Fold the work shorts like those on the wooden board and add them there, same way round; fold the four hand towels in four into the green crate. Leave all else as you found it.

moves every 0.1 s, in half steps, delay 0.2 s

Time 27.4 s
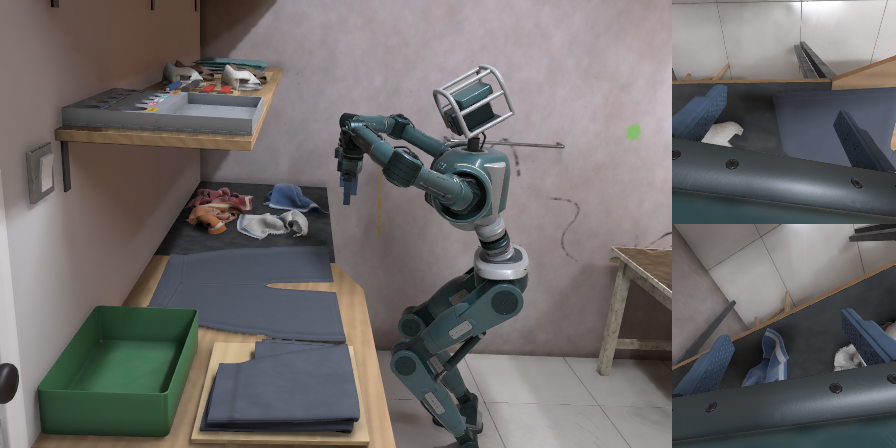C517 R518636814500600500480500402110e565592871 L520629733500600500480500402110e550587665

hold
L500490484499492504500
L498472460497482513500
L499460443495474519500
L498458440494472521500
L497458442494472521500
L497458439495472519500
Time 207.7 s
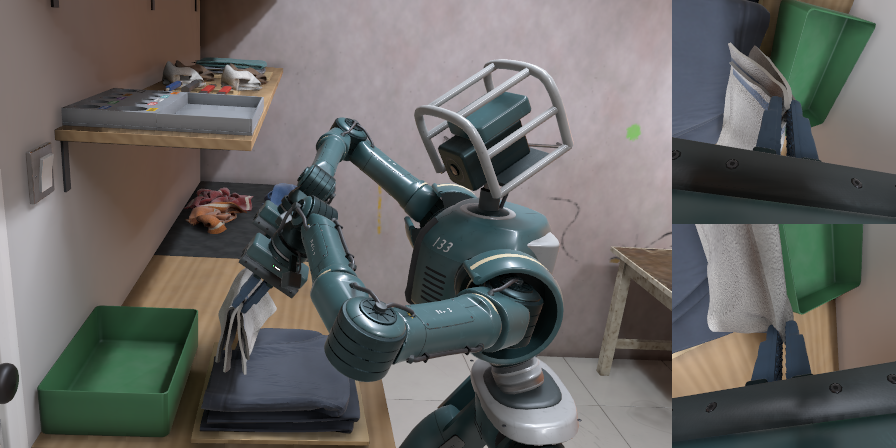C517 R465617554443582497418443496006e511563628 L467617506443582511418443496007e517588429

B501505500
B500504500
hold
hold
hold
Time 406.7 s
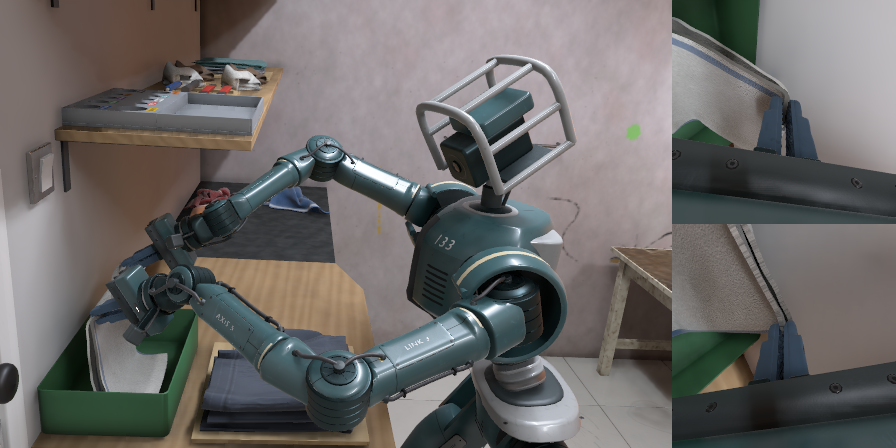C517 R401620549414550497450414498003e498570605 L405624502418546534450413498006e510613438

R454536497 L456534498
R471522498 L471520498
hold
hold
hold
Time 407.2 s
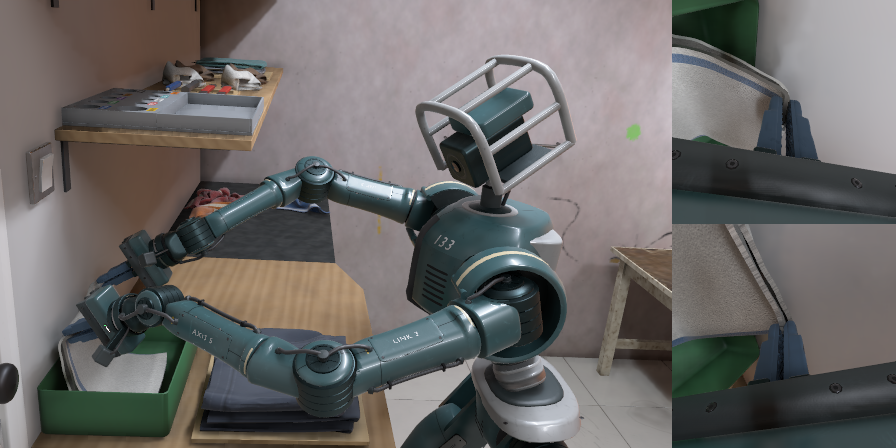C517 R390628548414550497450413498003e494581597 L394632501418546534450413498006e506615448

L500502500
hold
hold
R512530501501500496500 L507530501501500496500e501502496
R526560503500500490500 L514562501500500490500e507514495
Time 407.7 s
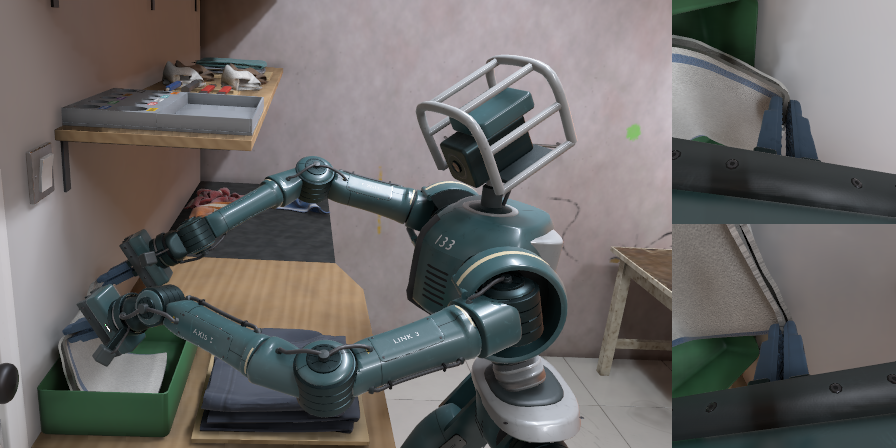C517 R391628548413550496450413498003e494581597 L394632501418546534450413498006e506615448

R549572503500500480500 L533570500499498479500
R566566503502500468500e504492518 L549560503496494469500
R563552504503500467500e503490510 L547542501497494468500
R549538503502500468500 L539532502498496470500
R540534504501500470500 L534526502498498470500
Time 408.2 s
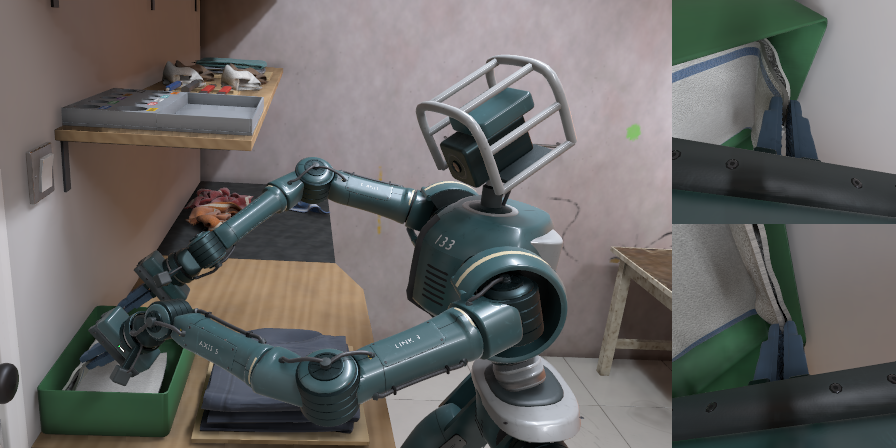C517 R402643549423564497436423497003e494582600 L402646502426560531436423497006e507617446

R540530504501500473500 L534524502498498470500
R536526503501500473500 L530522501498496473500
R530524501503500474500 L527520501497496475500
R529522502503500474500 L524518501497498475500
R528520499501500476500 L522514502497498475500
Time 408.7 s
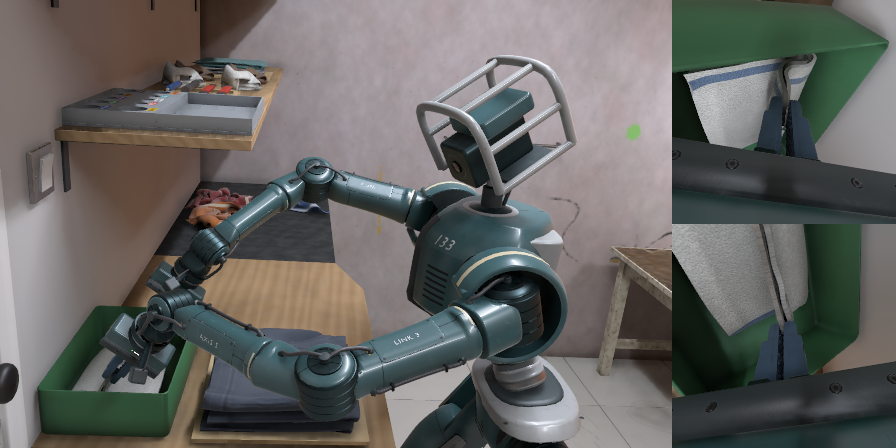C517 R413651550443582497418443497003e494582602 L411653502444578528418442496006e506616447

R517512501500500484500 L514508501
L506504499499500494500
R502500501501500498500
hold
hold
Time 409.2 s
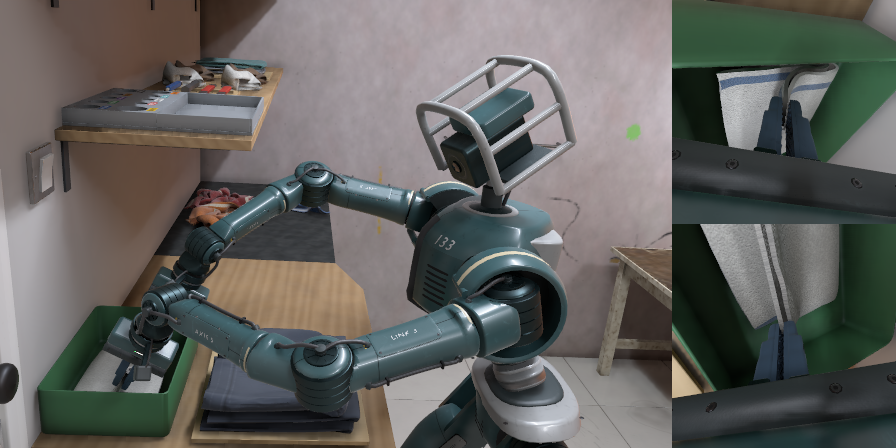C517 R417655550455589498411455496003e493585601 L415656502455586526411455496006e505614450

hold
R504508501500500490500 L504508501497498490500
R512518501502500478500 L510516500493496479500
R516524502503500474500 L513518500493496474500
R514522501500500477510 L513516500494496475503
R510514500501500486507 L510510500495498486500
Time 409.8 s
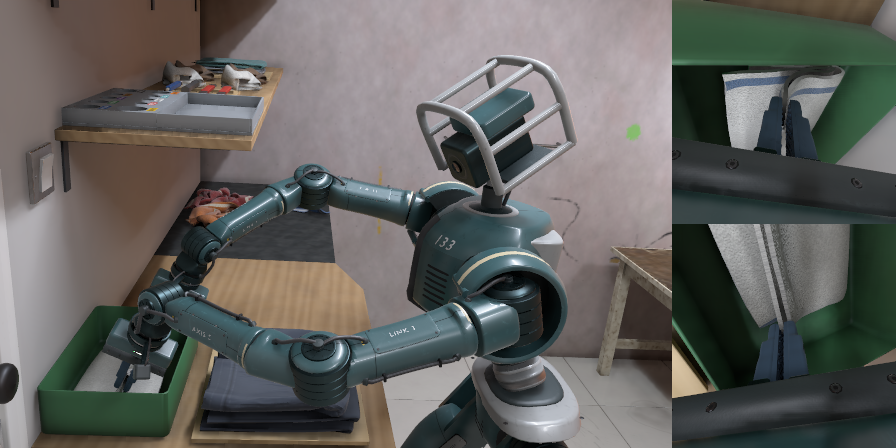C517 R419657550462592498408462496003e493587600 L416658502461589523408461496006e503613454

L504504501497500495500
hold
R500500500500500500509 L500500500500500500510
hold
hold
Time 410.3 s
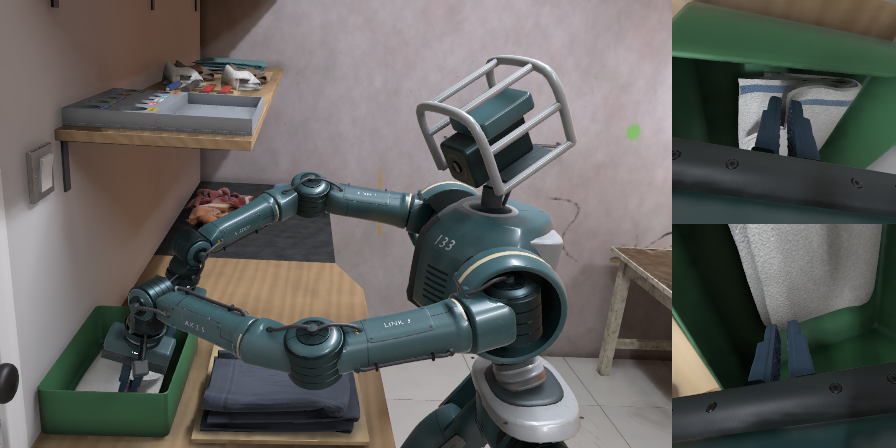C517 R421660550472596499404472495010e492590597 L418660502472594519404473496009e501612460

hold
R503498500 L500498500
R507492501500500497500 L507490501500500497500
R512484501499500494500 L517482501499500494500
R514478501501500493500 L520480500498500493500
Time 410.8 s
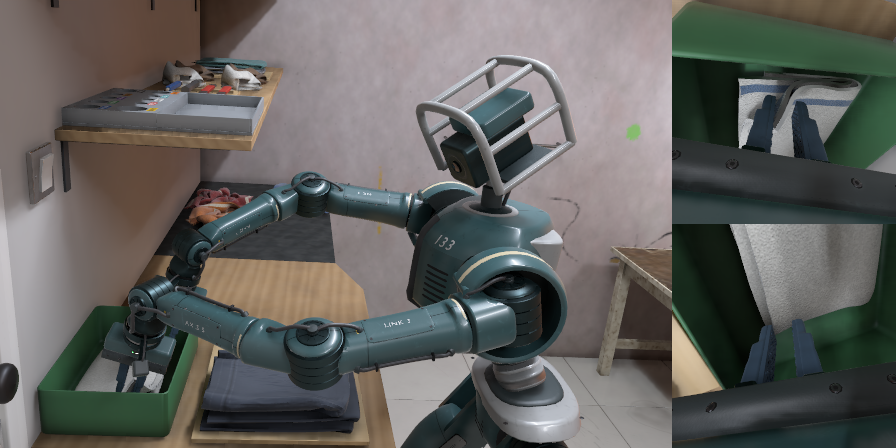C517 R421660550473596499404473495019e492590597 L418660502472594519404473496019e501612459

R514476501501500493503 L520478500498498493500
R510470500 L517470501
R507462501 L516462502500500497503
R506458499 L514458501
R504458501500500500506 L513456500500500500506
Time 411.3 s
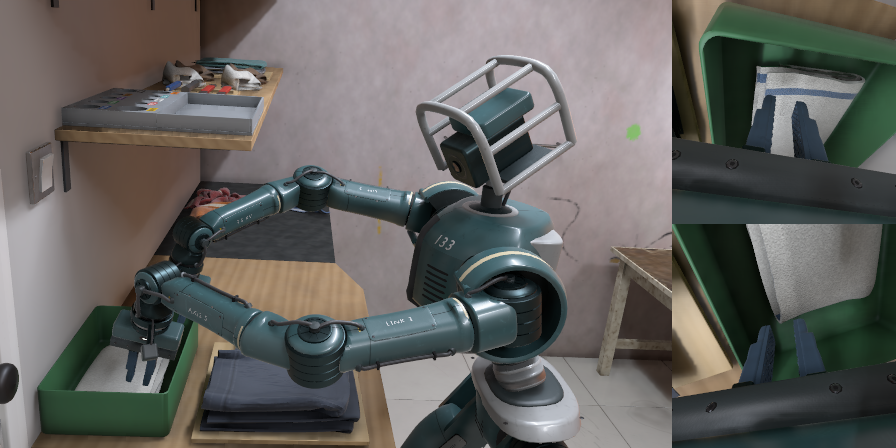C517 R424653550477597499403477495022e493586598 L423653502477596518403477496019e502609457

R500450500 L510452500503500500500e500472487
R497442500501500498506 L506444502507502498505e502470491
R496440499 L504438501507502498500
R496446499500500497500 L506444499507502498500
R498466499 L504468501
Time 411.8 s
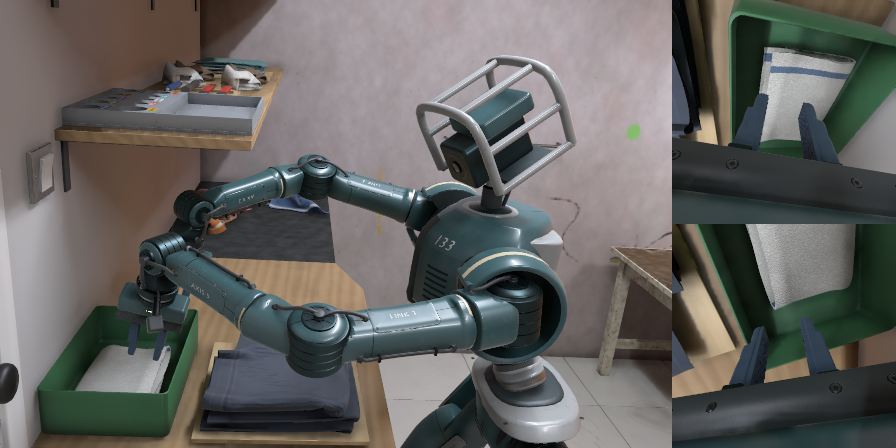C517 R425639550478598499403478495034e494580599 L426639503478595521402478496033e502603454

R500488500 L500488500
hold
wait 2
B500499500
B500498500
B500497500
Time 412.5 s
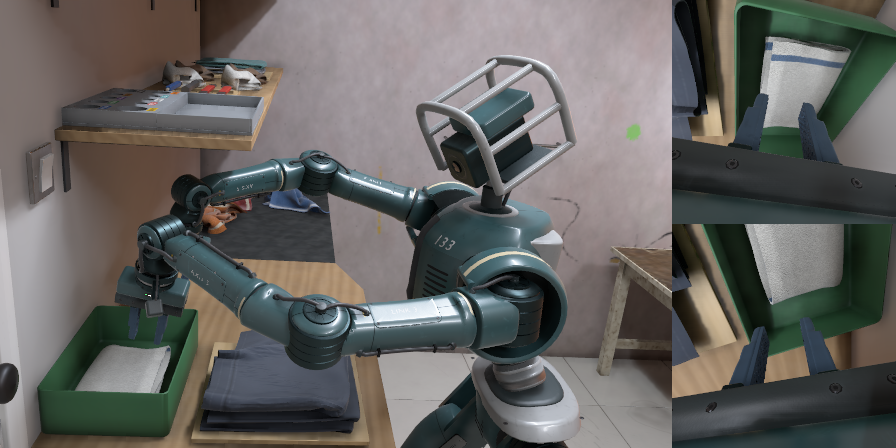C517 R425633550479598499402479495034e495577598 L427633503479595523402479496033e502600454

B499495500
B499494500
B499493500
B499491500
B499490500
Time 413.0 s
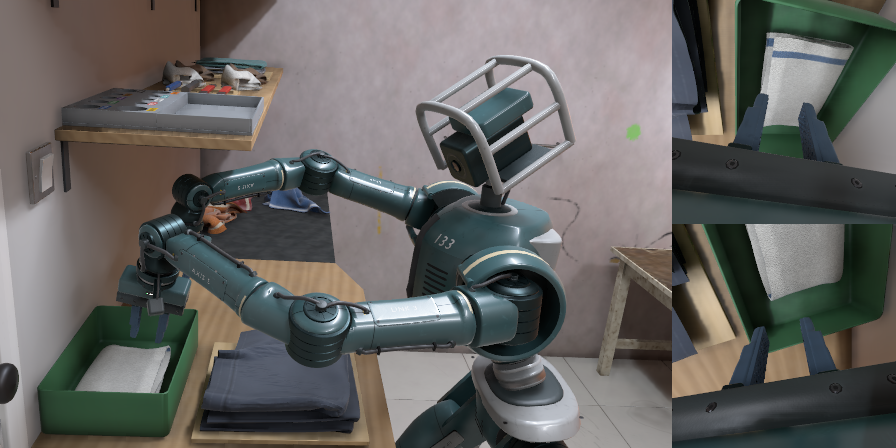C517 R425633552479598499402479495034e495577600 L427633505479595523402479496033e502600456

B499489500
B499488500
B499486500
B499485500
B499483500
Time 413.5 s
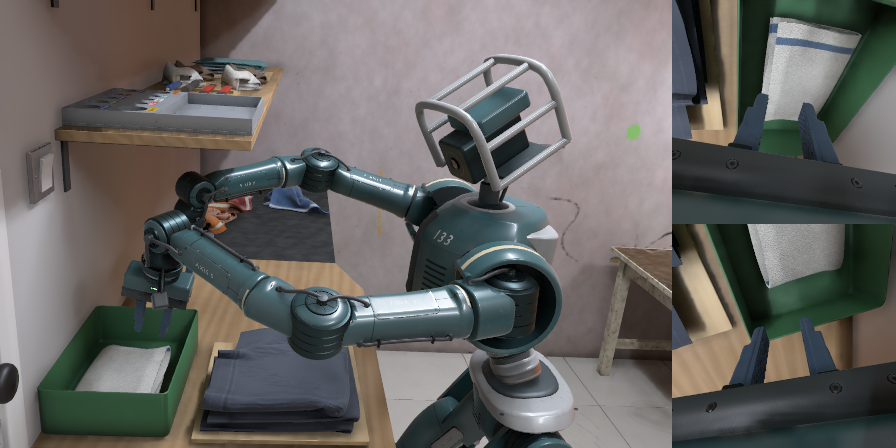C517 R425633558479598499402479495034e495577605 L427633510479595523402479496033e502600461

B498482500
B498481500
B498480499
B498479499
B498478500
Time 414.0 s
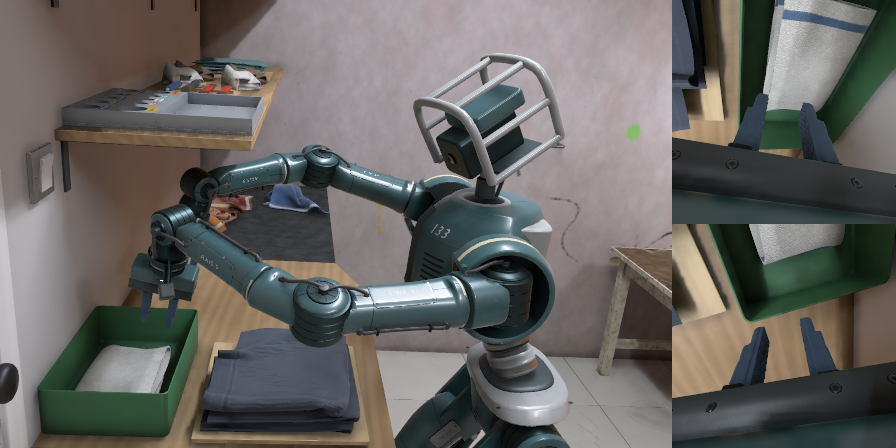C517 R425633567479598499402479495034e495577615 L427633520479595523402479496033e502600471

B498477500
B498476500
B498474500
B497473500
B497472500
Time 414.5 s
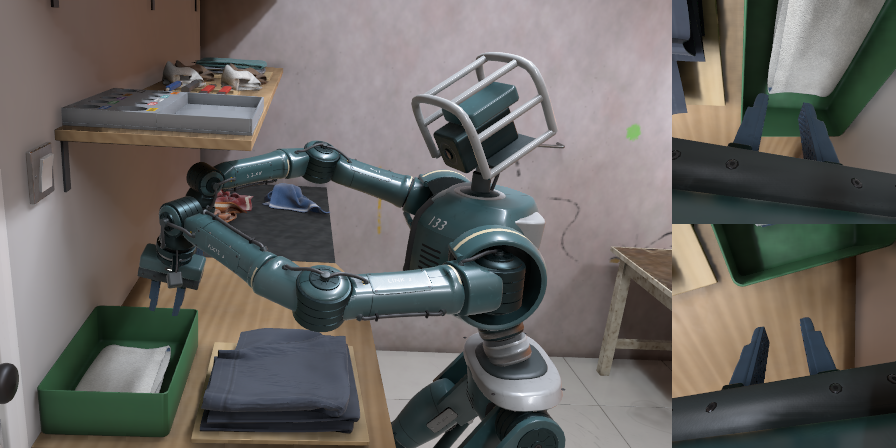C517 R426633580479598499402479495034e496577627 L428633532479595523402479496033e503600483

B497471500
B497470500
B497470500
B497469499
B497468499
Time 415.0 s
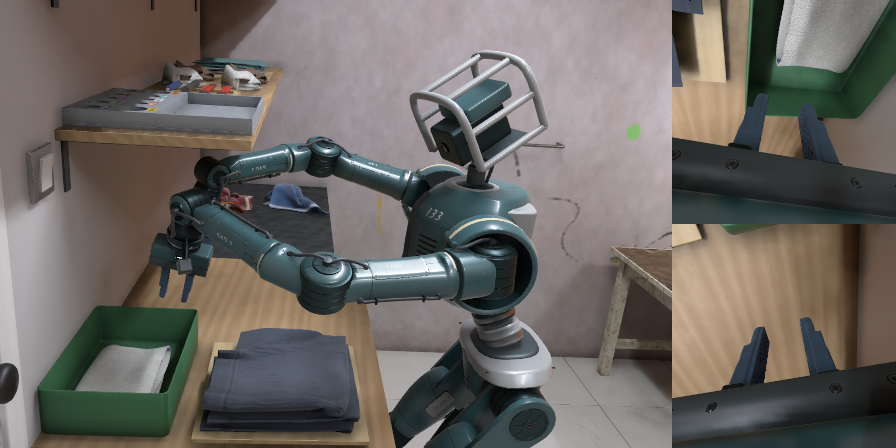C517 R426633595479598499402479495034e497577643 L428633548479595523402479496033e503600499

B497467500
B497466500
B497465500
B497465500
B497464500
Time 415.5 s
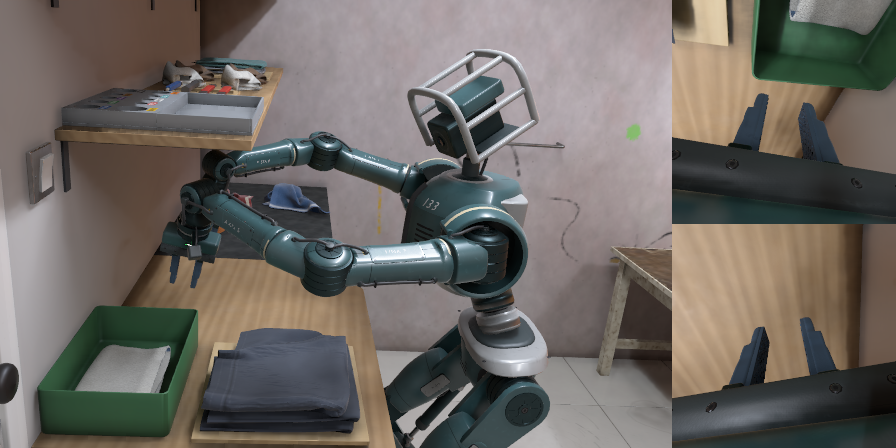C517 R427633613479598499402479496034e497577661 L429633566479595523402479496033e504600517

B496463500
B496462500
B497462499
B497462499
B496462500
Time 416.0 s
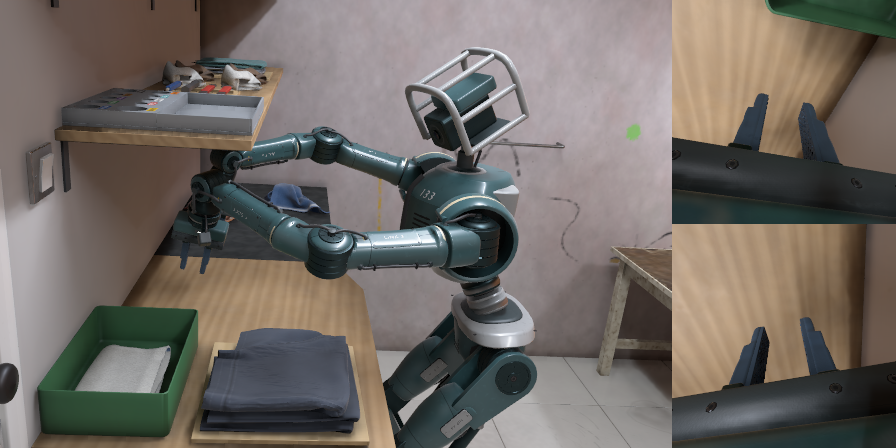C517 R428633634479598499402479496034e498577681 L430633586479595523402479496033e505600537

B496461500
B496460500
B496460500
B496460500
B497459499
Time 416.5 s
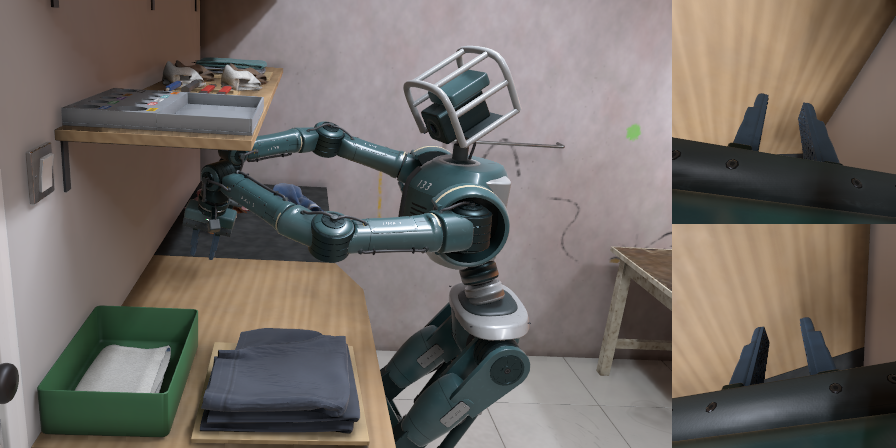C517 R429633655479598499402479496034e499577703 L431633608479595523402479497033e505600559

B497459499
B496459500
B496459500
B496459500
B496459500
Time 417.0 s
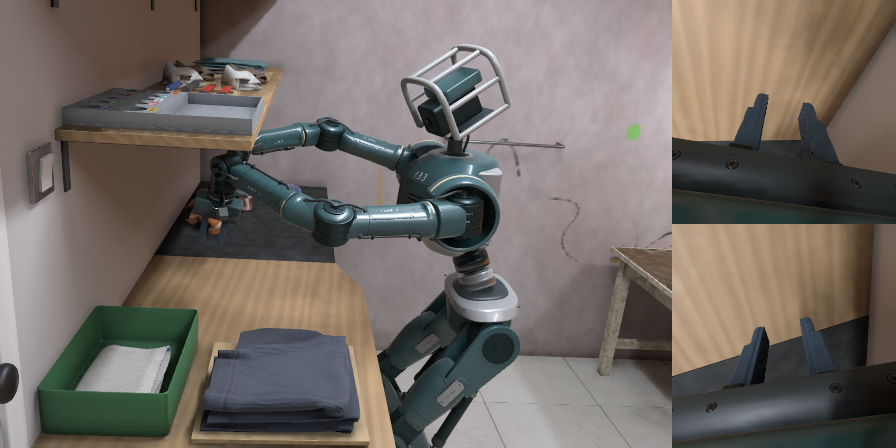C517 R429633678479598499402479496034e500577725 L431633631479595523402479497033e506600581

B496459500
B496459499
B496459499
B496459500
B496459500
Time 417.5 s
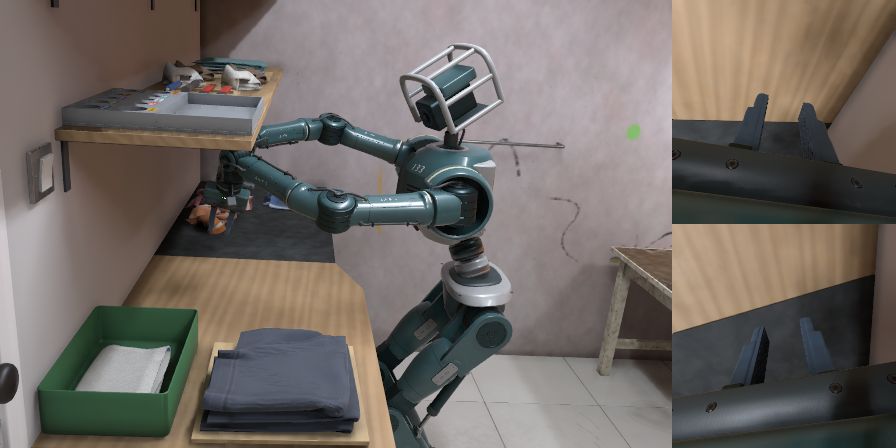C517 R431633701479598499402479496034e501577748 L432633653479595523402479497033e507600604

B496460500
B497460500
B497460500
B496461499
B496461499
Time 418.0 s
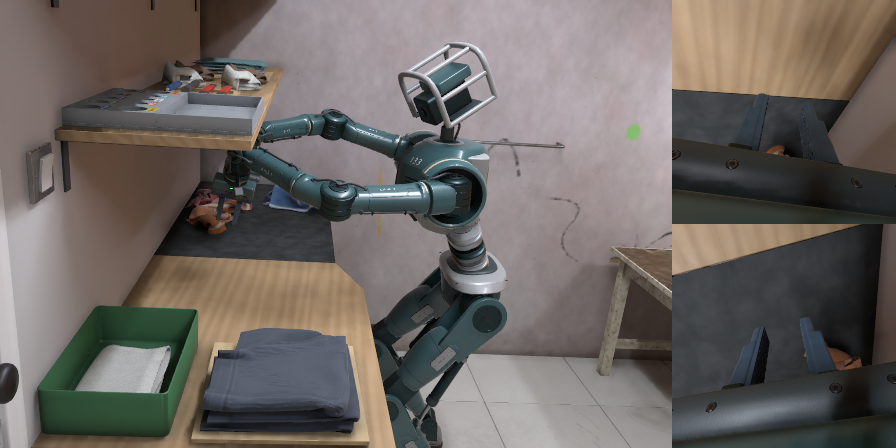C517 R432633723479598499402479496034e502577770 L433633676479595523402479497033e508600626

B496461500
B497462500
B497463500
B496463500
B496463500
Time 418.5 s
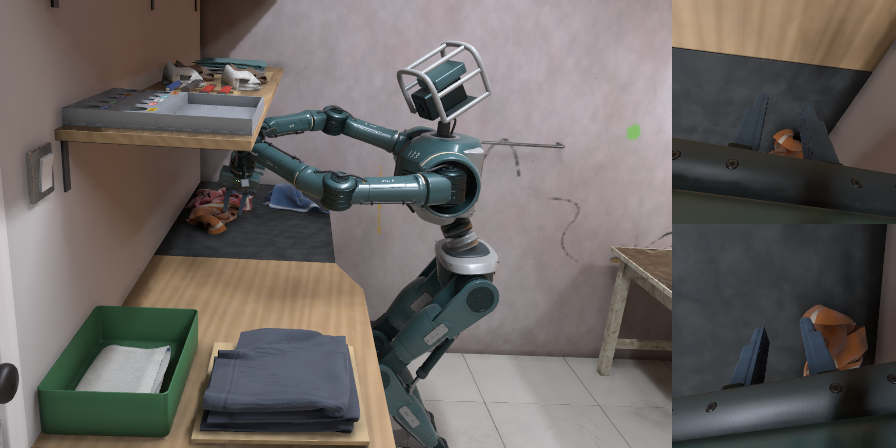C517 R433633745479598499402479496034e503577792 L434633698479595523402479497033e509600648

B497464500
B497465500
B497466499
B497466499
B497467500
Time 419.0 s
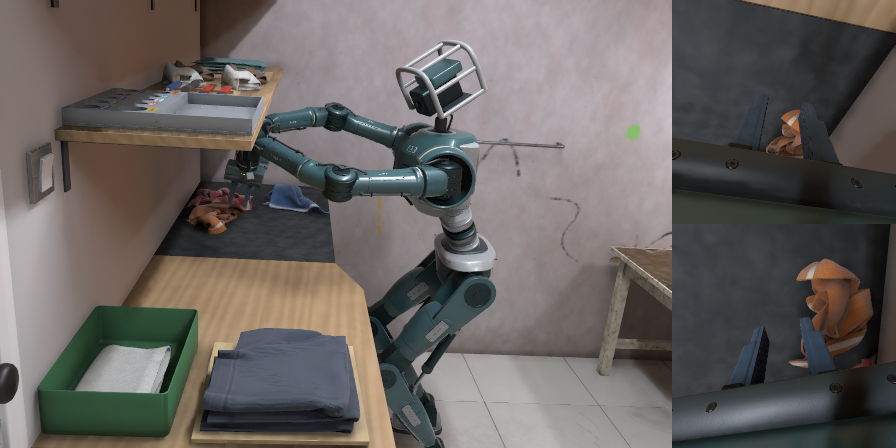C517 R433633765479598499402479496034e504577812 L435633718479595523402479497033e510600668

B497468500
B497469500
B497470500
B497471500
B497472500
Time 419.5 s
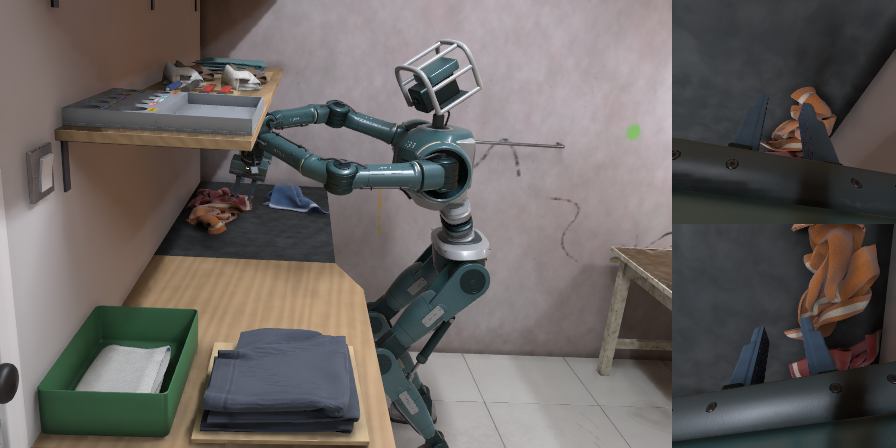C517 R434633783479598499402479496034e505577830 L436633736479595523402479497033e510600686

B497473500
B498474499
B498475499
B498476500
B498477500
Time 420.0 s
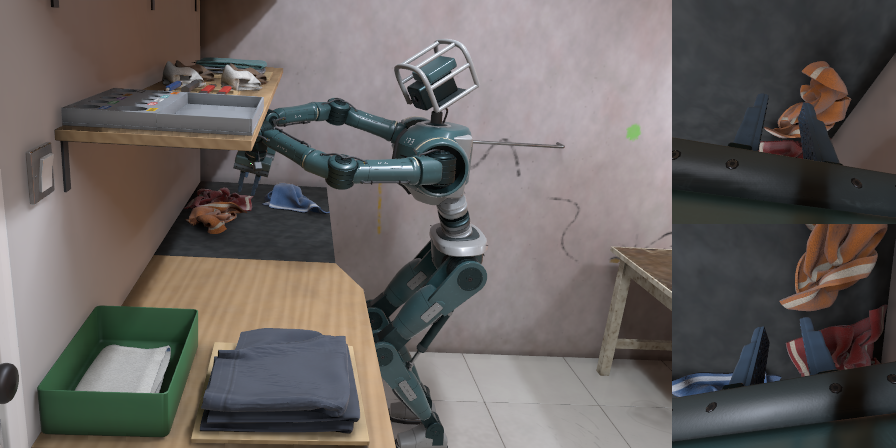C517 R435633799479598499402479496034e506577845 L437633751479595523402479497033e511600701

B498478500
B498479500
B498480500
B498482500
B498483500
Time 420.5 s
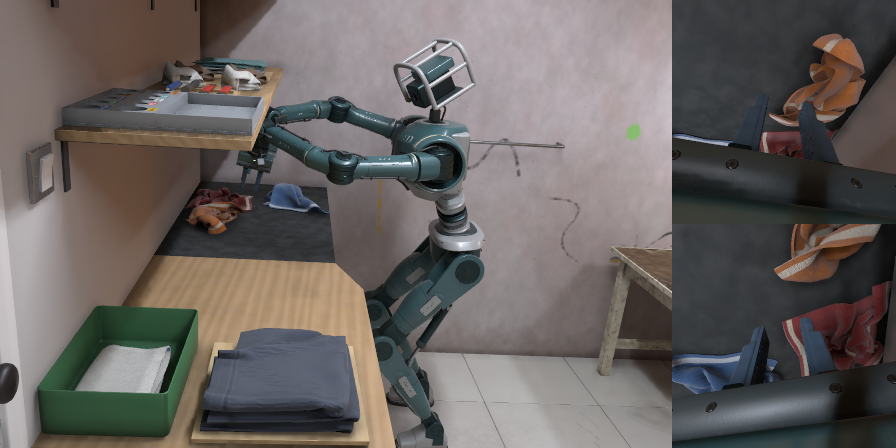C517 R436633811479598499402479497034e506577858 L437633764479595523402479497033e512600714

B498484500
B499485500
B499487500
B499488500
B499489500
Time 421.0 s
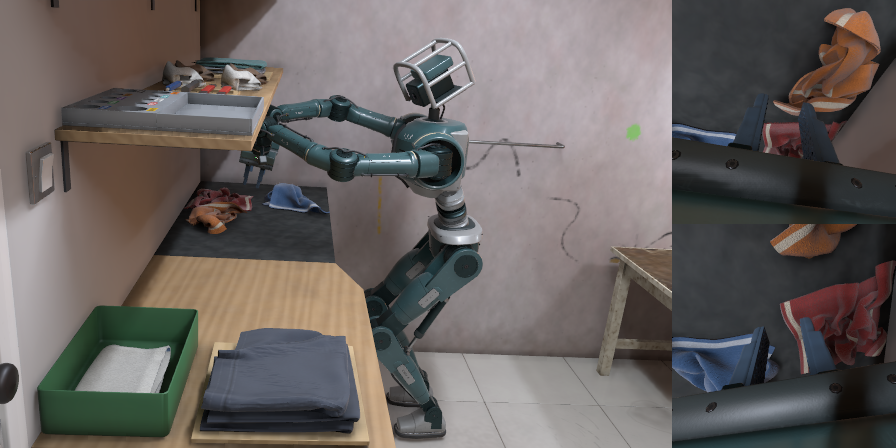C517 R436633821479598499402479497034e507577867 L438633773479595523402479497033e512600723

B499491500
B499492500
B499493500
B500494500
B500496500
